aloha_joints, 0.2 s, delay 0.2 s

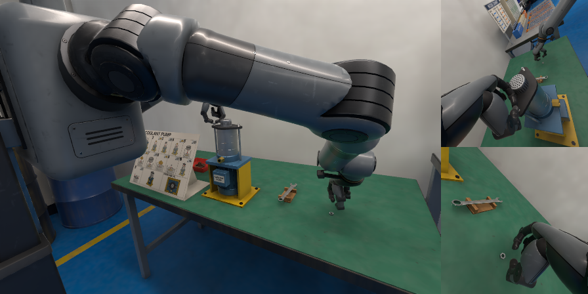R joints 42 66 -70 76 86 -22 -6, 623 -398 45, 0 0 -100, 93 36 0, 9, tips 17 27 108, 25 63 108, 6 44 75, -13 40 67. L joints 43 45 -33 114 64 -77 6, 573 72 316, 1 0 -100, -61 79 0, 0, tips 17 -33 108, 25 -56 110, 6 -44 64, -13 -42 57. Torso joints 681. Base. Camera -94 -499 456, 74 61 -27, 62 -78 -8
[0.758, 0.786, -0.576, 1.985, 1.113, -1.344, 0.103, 0.00, 0.017, -0.033, 0.108, 0.025, -0.056, 0.110, 0.006, -0.044, 0.064, -0.013, -0.042, 0.057, 0.728, 1.153, -1.222, 1.321, 1.507, -0.387, -0.111, 0.10, 0.017, 0.027, 0.108, 0.025, 0.063, 0.108, 0.006, 0.044, 0.075, -0.013, 0.040, 0.067, 0.681, 0.000, 0.000, 0.000]

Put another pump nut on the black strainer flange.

[0.758, 0.785, -0.577, 1.979, 1.113, -1.342, 0.097, 0.00, 0.019, -0.043, 0.104, 0.025, -0.047, 0.104, 0.006, -0.045, 0.064, -0.013, -0.043, 0.056, 0.725, 1.133, -1.221, 1.295, 1.516, -0.384, -0.129, 0.08, 0.017, 0.028, 0.108, 0.025, 0.063, 0.109, 0.006, 0.044, 0.074, -0.013, 0.040, 0.067, 0.680, 0.000, 0.000, 0.000]
